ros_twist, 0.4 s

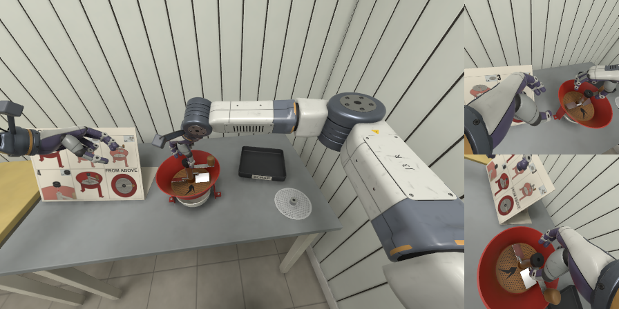R 567 98 1000, 0 0 -100, 78 62 0, 63, tips 15 8 125, 24 85 126, 7 85 125, -10 40 64, -22 40 58. L 541 301 1074, -1 -65 -76, -100 1 0, 45, tips 15 -17 124, 24 -77 126, 6 -77 125, -10 -40 66, -21 -39 59. Base. Camera 133 -11 1396, 74 -9 -67, -13 -99 0

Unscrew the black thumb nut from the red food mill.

right_twist: {linear: {x: 0.012, y: 0.008, z: 0.000}, angular: {x: 0.00, y: 0.00, z: 0.00}}
right_gripper: {position: 0.062}
right_thumb: {thumb_x: 0.000, thumb_y: 0.000, thumb_z: 0.000}
right_index: {index_x: 0.000, index_y: 0.000, index_z: 0.000}
right_middle: {middle_x: 0.000, middle_y: 0.000, middle_z: 0.000}
right_ring: {ring_x: 0.000, ring_y: 0.000, ring_z: 0.003}
right_little: {little_x: 0.000, little_y: 0.000, little_z: 0.000}
left_twist: {linear: {x: 0.000, y: 0.000, z: 0.000}, angular: {x: 0.00, y: 0.00, z: 0.00}}
left_gripper: {position: 0.045}
left_thumb: {thumb_x: 0.000, thumb_y: 0.000, thumb_z: 0.000}
left_index: {index_x: 0.000, index_y: 0.000, index_z: 0.000}
left_middle: {middle_x: 0.000, middle_y: 0.000, middle_z: 0.000}
left_ring: {ring_x: 0.000, ring_y: 0.000, ring_z: 0.000}
left_little: {little_x: 0.000, little_y: 0.000, little_z: 0.000}
cmd_vel: {linear: {x: 0.000, y: 0.000}, angular: {z: 0.000}}
